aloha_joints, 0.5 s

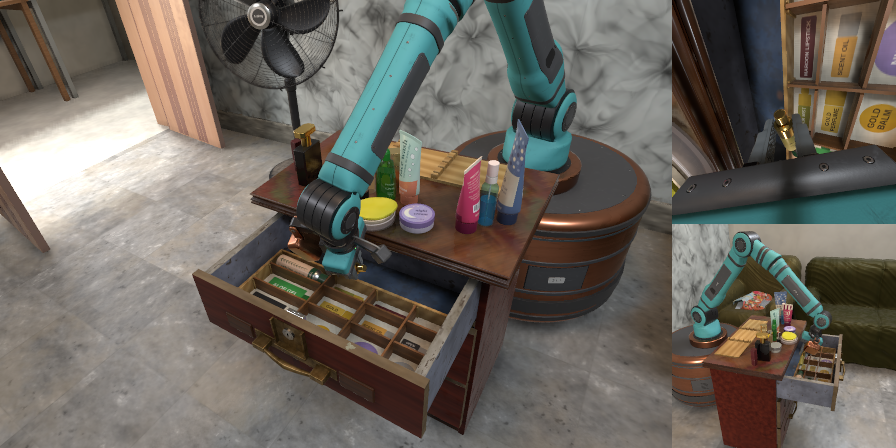R joints -5 36 97 -10 69 72, 801 34 549, -35 -19 -92, 81 44 -40, 23. Camera 1217 555 1152, -47 -65 -59, -77 63 -8
[-0.093, 0.625, 1.688, -0.169, 1.210, 1.258, 0.21]

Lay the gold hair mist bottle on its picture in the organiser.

[-0.093, 0.661, 1.693, -0.175, 1.178, 1.266, 0.18]
